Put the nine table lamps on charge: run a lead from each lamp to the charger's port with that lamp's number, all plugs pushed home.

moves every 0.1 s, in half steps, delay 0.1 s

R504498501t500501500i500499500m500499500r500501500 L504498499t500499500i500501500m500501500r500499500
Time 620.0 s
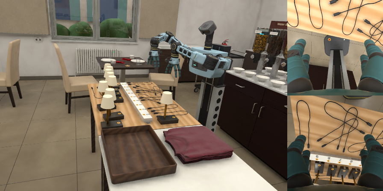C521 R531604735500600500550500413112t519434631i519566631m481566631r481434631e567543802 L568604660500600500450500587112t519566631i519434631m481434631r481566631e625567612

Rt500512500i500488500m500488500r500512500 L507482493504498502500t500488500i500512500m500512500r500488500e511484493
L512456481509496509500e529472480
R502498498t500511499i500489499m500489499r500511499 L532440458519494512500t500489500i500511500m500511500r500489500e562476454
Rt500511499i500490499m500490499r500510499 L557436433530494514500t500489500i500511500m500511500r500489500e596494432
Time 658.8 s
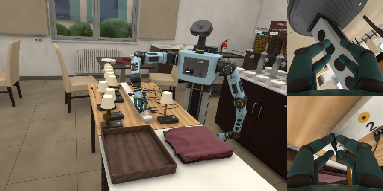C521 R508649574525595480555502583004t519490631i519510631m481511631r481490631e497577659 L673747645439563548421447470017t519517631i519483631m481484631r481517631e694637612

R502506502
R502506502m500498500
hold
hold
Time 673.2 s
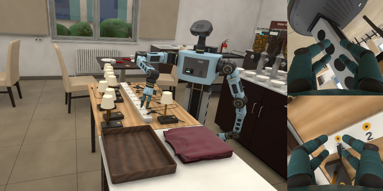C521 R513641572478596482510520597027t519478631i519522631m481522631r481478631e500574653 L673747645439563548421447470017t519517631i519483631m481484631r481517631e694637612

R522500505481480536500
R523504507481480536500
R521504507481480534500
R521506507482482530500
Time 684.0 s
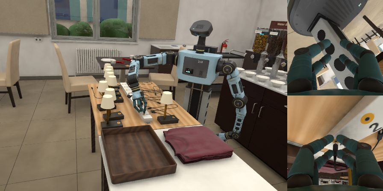C521 R508651574534589470557505582004t519490631i519510631m481507630r481493630e496586665 L673747645439563548421447470017t519517631i519483631m481484631r481517631e694637612

Rm500497499r500503499
Rm500503501r500497501
Rm500505502r500495501
Rr500496501
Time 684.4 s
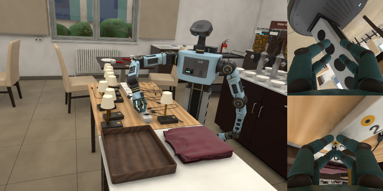C521 R508651574534589470557505582004t519490631i519510631m481507630r481493630e496586665 L673747645439563548421447470017t519517631i519483631m481484631r481517631e694637612

hold
hold
hold
hold
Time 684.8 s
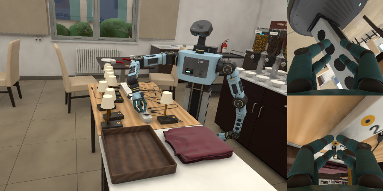C521 R508651574534589470557505582004t519490631i519510631m481510631r481490631e496586665 L673747645439563548421447470017t519517631i519483631m481484631r481517631e694637612

hold
hold
hold
hold
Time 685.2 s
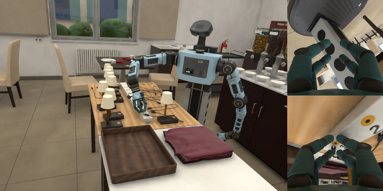C521 R508651574534589470557505582004t519490631i519510631m481510631r481490631e496586665 L673747645439563548421447470017t519517631i519483631m481484631r481517631e694637612

hold
hold
hold
hold
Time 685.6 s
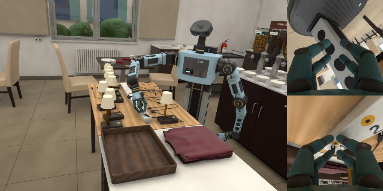C521 R508651574534589470557505582004t519490631i519510631m481510631r481490631e496586665 L673747645439563548421447470017t519517631i519483631m481484631r481517631e694637612

R496492512505500507500t500489500i500511500m500511500r500489500
R491484523512498514500
R494480528519494523500
R502480529522490529500
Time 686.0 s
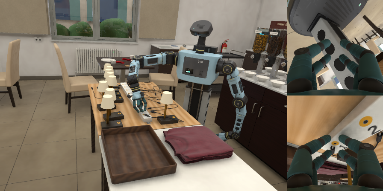C521 R507650576531591474557505582021t519481631i519518631m481519631r481481631e496584666 L673747645439563548421447470017t519517631i519483631m481484631r481517631e694637612

R511482524526486536500
R517484522525484538500
R521486521527484542500e511468461
R525488521525484542500e513468459
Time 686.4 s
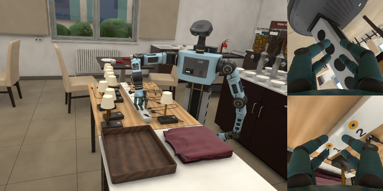C521 R508648580515598488550503587026t519479631i519521631m481521631r481479631e497580662 L673747645439563548421447470017t519517631i519483631m481484631r481517631e694637612

R529490524525486544500
R531492524525486544500
R535494527523486543500
R537494529522486545500
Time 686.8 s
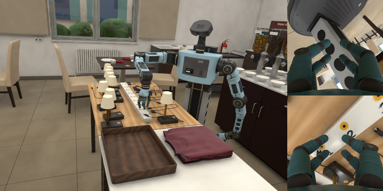C521 R512647584492600502542502591026t519479631i519521631m481521631r481479631e499576655 L673747645439563548421447470017t519517631i519483631m481484631r481517631e694637613

R537496529520486545500
R538496531518486545500
R538496531518488545500
R538496531518488547500e538486442
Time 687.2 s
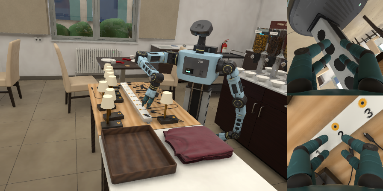C521 R517646589468594511535501594026t519479631i519521631m481521631r481479631e503574648 L673747645439563548421447470017t519517631i519483631m481484631r481517631e694637613

R538496531516488546500
R539496529516486546500
R539496529514488546500
R537496527514488548500e559492437
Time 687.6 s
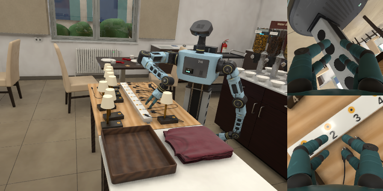C521 R523645593445582516528500596026t519479631i519521631m481521631r481479631e509572639 L673747645439563548421447470017t519517631i519483631m481484631r481517631e694637613

R535496525514492548500e572488431
R532498520514492548500e582484430
R530500514512496548500e590492431
R527504510512496548500e599496434
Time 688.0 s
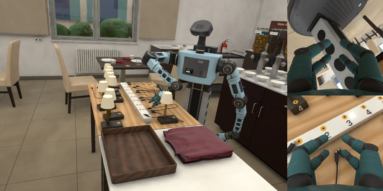C521 R528645597425563518523500597026t519479631i519521631m481521631r481479631e521571628 L673747645439563548421447470017t519517631i519483631m481484631r481517631e694637612

R524510503510498546500e600510440
R520516499509500541500e591526451
R517526492506500535500
R513534492505502527500
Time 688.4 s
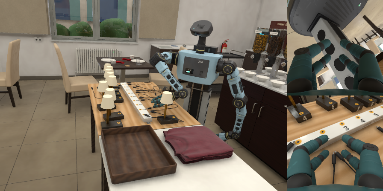C521 R531646597411541521522499597026t519479631i519521631m481521631r481479631e535574619 L673747645439563548421447470017t519517631i519483631m481484631r481517631e694637612

R509528493502500516500
hold
hold
hold
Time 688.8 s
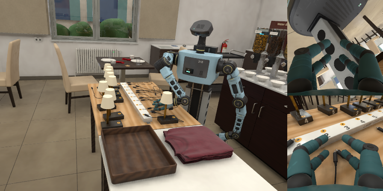C521 R533650596408532522523500597026t519479631i519521631m481521631r481479631e540579617 L673747645439563548421447470017t519517631i519483631m481484631r481517631e694637613

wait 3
R498502504
hold
hold
R498500502
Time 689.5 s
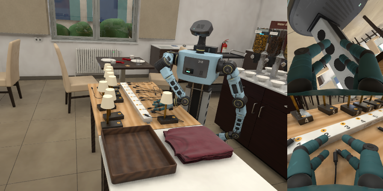C521 R533650596408532521523500597026t519479631i519521631m481521631r481479631e540579617 L673747645439563548421447470017t519517631i519483631m481484631r481517631e694637613

hold
hold
R498516500500504500500
R498534498500508500500
R498542498500508500500
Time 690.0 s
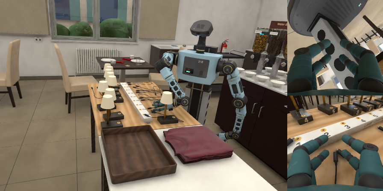C521 R532652596408532523524500597026t519479631i519521631m481521631r481479631e541581617 L673747645439563548421447470017t519517631i519483631m481484631r481517631e694637613

R500542500
R500534500
R500526502t500506500i500494500m500495500r500505500
R499516504
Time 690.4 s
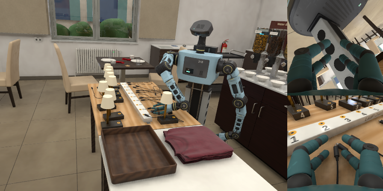C521 R532658595409532525527500596025t519479631i519521631m481521631r481479631e543585617 L673747645439563548421447470017t519517631i519483631m481484631r481517631e694637613

R501506506t500506500i500494500m500495500r500505500
R501502508t500506500i500494500m500495500r500505500
R501500508t500506500i500494500m500495500r500505500
Rt500506500i500494500m500495500r500505500
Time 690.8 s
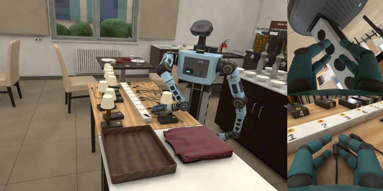C521 R533659596409532525526500596008t519488631i519512631m481515631r481485631e543587617 L673747645439563548421447470017t519517631i519483631m481484631r481517631e694637613

R499498504t500501499i500498499m500498499r500502499
R499488504i500499500m500496500r500505500
R499476504t500499500
R500456502m500496500r500506500
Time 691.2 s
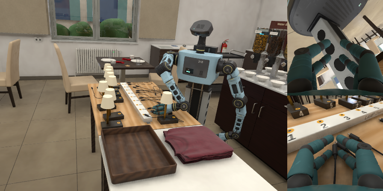C521 R533658596409533525526500596004t519490631i519510631m481513632r481487632e542586618 L673747645439563548421447470017t519517631i519483631m481484631r481517631e694637613

R500446502m500495499r500506499
R500454502r500506498
Rm500494498r500506498
Rm500493498r500507497
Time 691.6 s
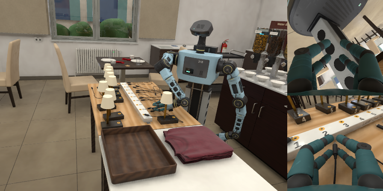C521 R533651596409533525526500597004t519490631i519510631m481513632r481488632e540581618 L673747645439563548421447470017t519517631i519483631m481484631r481517631e694637613

hold
Rm500492497r500508497
Rr500508497
Re504494499
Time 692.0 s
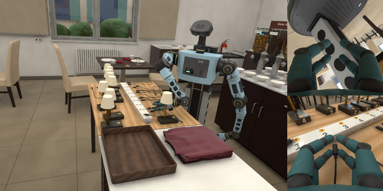C521 R533651596409532525526500596004t519490631i519510631m481513632r481488632e540580618 L673747645439563548421447470017t519517631i519483631m481484631r481517631e694637613

R505498507497502492500m500491496r500509496
R511498509494506481500
R514496514492510471500m500490496
R516496518489514462500m500490496r500510496
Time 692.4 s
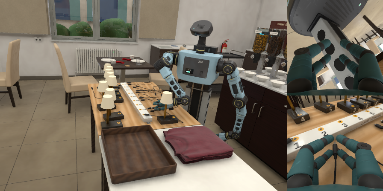C521 R534651597412540526529500596004t519490631i519510631m481512632r481488632e538578618 L673747645439563548421447470017t519517631i519483631m481484631r481517631e694637612

R516492518485518460500
R514490520485524458500m500489495r500511495
R510490517483528459500
R506488517483532459500
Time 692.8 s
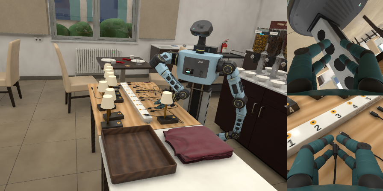C521 R537650600427560531539500592004t519490631i519510631m481512632r481488632e528574623 L673747645439563548421447470017t519517631i519483631m481484631r481517631e694637612

R504488515483534463500m500488495r500512495
R504486513482536465500e444484539
R505486511482538469500e448482542
R505486511482540471500r500513495
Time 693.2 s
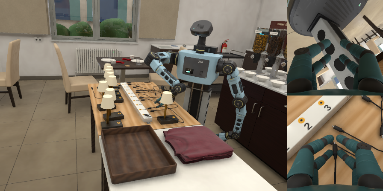C521 R538648602446576536556500583003t519490631i519510631m481512631r481488632e519571629 L673747645439563548421447470017t519517631i519483631m481484631r481517631e694637613

R509486509481542475500m500487495r500513494
R511486507481544477500
R516486504480544479500r500514494
R518486502480546481500m500486494
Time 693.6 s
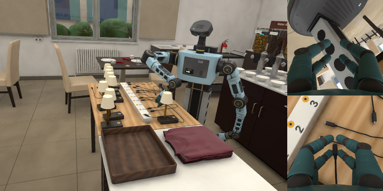C521 R540647603465586538573500568003t519490631i519510631m481512632r481488631e513570635 L673747645439563548421447470017t519517631i519483631m481484631r481517631e694637612

R522486499480546483500r500514494
R525486497480546485500m500485494r500515494
R529488494479546487500
R531488492479546487500e486496518
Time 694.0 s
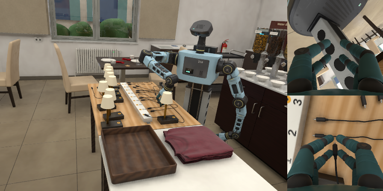C521 R545645602482592534588500548003t519490631i519510631m481512632r481488632e509570640 L673747645439563548421447470017t519517631i519483631m481484631r481517631e694637612

R534490488479546489500m500484493r500516493
R534490484477546491500
R537492483475546491500
R539492479475546493500r500517493
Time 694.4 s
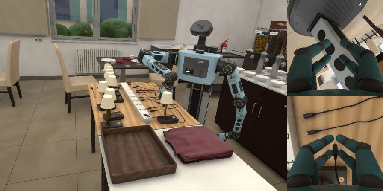C521 R550643599494597525597500524003t519490631i519510631m481512632r481488632e507570642 L673747645439563548421447470017t519517631i519483631m481484631r481517631e694637613

R541494477473546492500m500483493
R542494475472544494500
R540494471472544496500m500483492r500517492
R538494469472544498500m500482492r500518492e502490498
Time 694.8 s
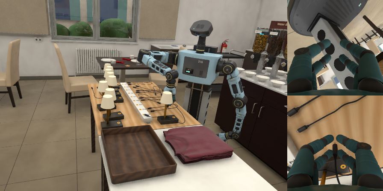C521 R556643595501599513600499503003t519490631i519510631m481512632r481488632e506570643 L673747645439563548421447470017t519517631i519483631m481484631r481517631e694637613

R539494465470544500500e509490489
R537492460469542502500e514486484
R534490458469542502500r500519491
R530488454469542504500
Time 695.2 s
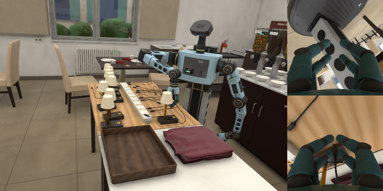C521 R563642588501600495597498477003t519490631i519510631m481512632r481488632e508568641 L673747645439563548421447470017t519517631i519483631m481484631r481517631e694637613

R525488451469542506500m500481491
R519488446469542508500
R513492445470540510500r500520490
R505498448472536511500
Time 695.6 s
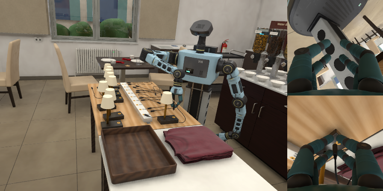C521 R566640579494598480589497455003t519490631i519510631m481512632r481488632e512566636 L673747645439563548421447470017t519517631i519483631m481484631r481517631e694637613

R498510453477528509500m500480491
R491518462481522508500r500520490
R491516477487514506500m500480490r500521490
R493510489m500479490
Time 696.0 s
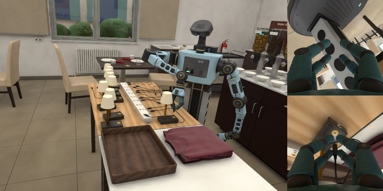C521 R565642572486595471583495444003t519490631i519510631m481512632r481488632e515567633 L673747645439563548421447470017t519517631i519483631m481484631r481517631e694637613

R498504498496502501500r500521489
hold
Rr500522489
Rm500478489
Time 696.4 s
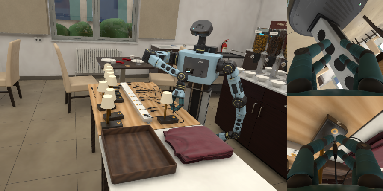C521 R565643571485594470582495443003t519490631i519510631m481512632r481489631e516567633 L673747645439563548421447470017t519517631i519483631m481484631r481517631e694637613

R499502504
R508518513498500504500e509498493
R517534522497500506500
R517538522497500506500r500523488
R512530516m500477488
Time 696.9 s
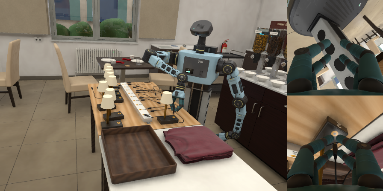C521 R566646573483594469582496443003t519490631i519510631m481511632r481489631e517568631 L673747645439563548421447470017t519517631i519483631m481484631r481517631e695637612

R505522509
R501516504
R500512502r500524488
R500510502m500476488
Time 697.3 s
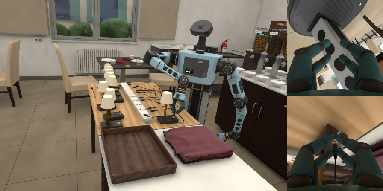C521 R567650574482593469582497443003t519490631i519510631m481511632r481489631e518570630 L673747645439563548421447470017t519517631i519483631m481484631r481517631e695637612

hold
Rm500476487r500524487
hold
Rr500525487
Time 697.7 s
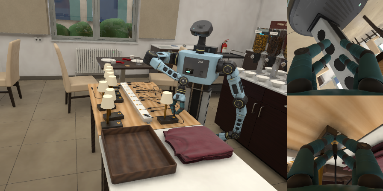C521 R567651574482593469582497443003t519490631i519510631m481511631r481489631e518570630 L673747645439563548421447470017t519517631i519483631m481484631r481517631e695637612

hold
Rm500475487
R500502502
R500504502r500526486
R500508502m500475486
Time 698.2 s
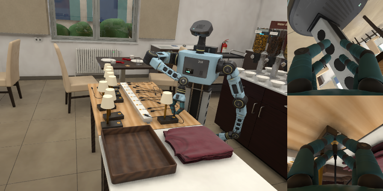C521 R567651574482593468582497443003t519490631i519510631m481511631r481489631e518570630 L673747645439563548421447470017t519517631i519483631m481484631r481517631e695637612

R499514504
R501516506
R501518506m500474486
R499520504
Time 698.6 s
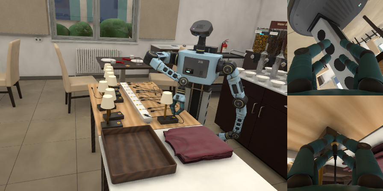C521 R568652575482593468582497443003t519490631i519510631m481511631r481489631e518571630 L673747645439563548421447470017t519517631i519483631m481484631r481517631e695637612

R496518498502500498500r500527485
R493516495
R494514497
R496512499
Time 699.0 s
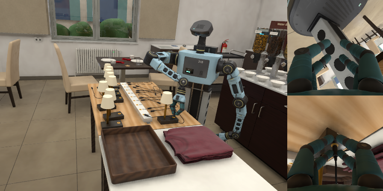C521 R568653574482593468582497443003t519490631i519510631m481511631r481489631e518571630 L673747645439563548421447470017t519517631i519483631m481484631r481517631e694637612

R498506502
R498498502m500473485r500527485
R498492502
R498490500
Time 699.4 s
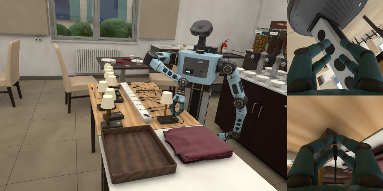C521 R567653574482593469582497443003t519490631i519510631m481511631r481489631e518572630 L673747645439563548421447470017t519517631i519483631m481484631r481517631e695637612

Rm500472485r500528485
R500492502
hold
hold
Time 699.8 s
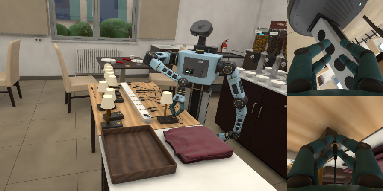C521 R567653574483594469582497443003t519490631i519510631m481511632r481489632e518571630 L673747645439563548421447470017t519517631i519483631m481484631r481517631e695637612

Rm500472484r500529484
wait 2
R500500502r500529483
R500502502t500494500i500506500m500476485r500524485
Rt500483500i500517500m500489489r500512489
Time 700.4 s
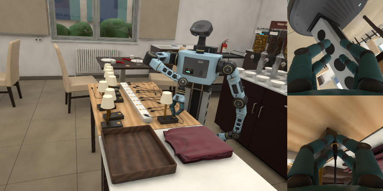C521 R567653574483594469582497443004t519490631i519510631m481511632r481489632e518571630 L673747645439563548421447470017t519517631i519483631m481484631r481517631e695637612

R499500504m500491490r500509490
Rt500487500m500494491r500506490
Rt500492500m500497494r500504493
Rt500498500m500499496r500502496
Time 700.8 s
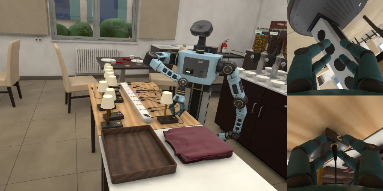C521 R567653574482594469582497443034t519475631i519525632m481512627r481488627e518572630 L673747645439563548421447470017t519517631i519483631m481484631r481517631e695637612

R500498502m500503500r500498500
Rm500506502r500495502
Rm500511505r500492504
R499494504m500512506r500489505
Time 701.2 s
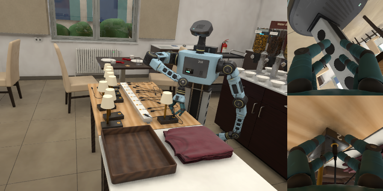C521 R567653574482593469582497443038t519473631i519527631m481515625r481486625e518572630 L673747645439563548421447470017t519517631i519483631m481484631r481517631e695637612

R501486506m500510505r500489505
R506464513m500507503r500491504
R510440519
R513410526502500500500e494448513
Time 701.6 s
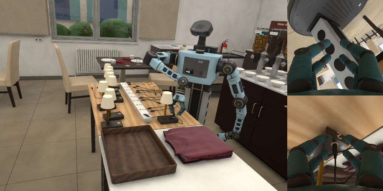C521 R568650575482593469582497443038t519473631i519527631m481526631r481475631e517569631 L673747645439563548421447470017t519517631i519483631m481484631r481517631e695637612

R510388530
R504370529504502501500
R496362530506504501500t500505500i500494500m500495500r500505500
R490356529508506501500
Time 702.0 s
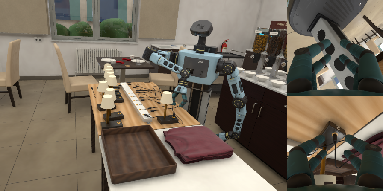C521 R569632579482594470582497443037t519473631i519527631m481527631r481473631e516560635 L673747645439563548421447470017t519517631i519483631m481484631r481517631e694637613

R490356531t500505500m500495500r500505500e493436537
R492364527506504501500i500494499m500495499r500506499e498440534
R495374524t500508498i500487496m500487496r500513496e502444531
R498394516504502499500t500501500i500501500m500499500r500501500
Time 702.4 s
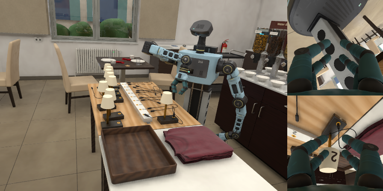C521 R568611583481594473580499441024t519479631i519519631m481520631r481480631e514550640 L673747645439563548421447470017t519517631i519483631m481484631r481517631e694637612

R499416510504502499500r500497501
R499446506m500506502
R499470504
Ri500501500
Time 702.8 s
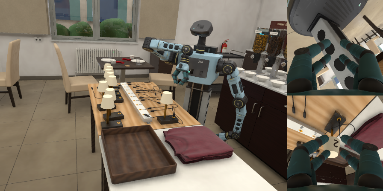C521 R568599585482595475580499440024t519480631i519520631m481519631r481481631e515547642 L673747645439563548421447470017t519517631i519483631m481484631r481517631e694637612

hold
hold
hold
B500503501
